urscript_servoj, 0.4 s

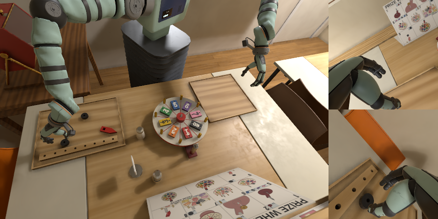R joints 24 106 -72 82 89 -57 137, 225 -753 71, 0 0 -100, -41 -91 0, 43, tips 13 11 105, 18 67 105, 4 67 105. L joints 104 48 -103 90 -108 32 -128, 595 42 194, -9 -28 -96, -94 33 -1, 57, tips 13 -4 104, 18 -74 105, 4 -74 105. Torso joints 217. Base. Camera 684 -635 706, -37 42 -83, 68 73 7
servoj([0.4175, 1.8489, -1.2578, 1.4276, 1.5518, -0.9934, 2.3933]) # right
rq_move(118) # right
set_thumb([0.013, 0.011, 0.105]) # right
set_index([0.018, 0.067, 0.105]) # right
set_middle([0.004, 0.067, 0.105]) # right
servoj([1.8132, 0.8464, -1.7932, 1.5632, -1.8832, 0.5660, -2.2285]) # left
rq_move(73) # left
set_thumb([0.013, -0.004, 0.104]) # left
set_index([0.018, -0.074, 0.105]) # left
set_middle([0.004, -0.074, 0.105]) # left
set_torso([0.217])
set_base([0.000, 0.000, 0.0000])

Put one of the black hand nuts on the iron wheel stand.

servoj([0.4062, 1.9908, -1.2432, 1.5196, 1.6199, -0.9423, 2.3461]) # right
rq_move(119) # right
set_middle([0.004, 0.067, 0.106]) # right
servoj([1.9332, 0.9259, -1.7737, 1.6575, -1.8693, 0.6415, -2.2338]) # left
rq_move(72) # left
set_torso([0.182])
set_base([0.000, 0.000, -0.0001])
